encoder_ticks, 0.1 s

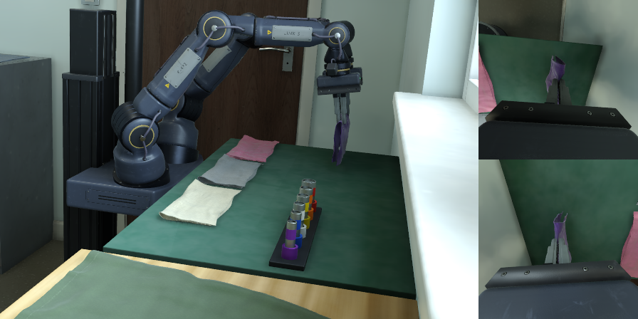R joints -38 47 -36 52 4 81 -79, 603 -83 917, 17 0 -98, -98 0 -17, 2. L joints -22 44 3 51 -25 84 -65, 603 75 917, 17 1 -99, 99 0 17, 2. Torso joints 312. Base. Camera 677 -1730 1206, -20 95 -25, 97 22 6
1619,2578,1640,2643,2090,2970,1145,2,1801,2550,2083,2628,1765,3008,1305,2,312,0,0,2048

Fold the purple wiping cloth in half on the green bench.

1614,2563,1615,2670,2097,2953,1124,0,1785,2550,2083,2642,1761,2990,1326,0,313,0,0,2048
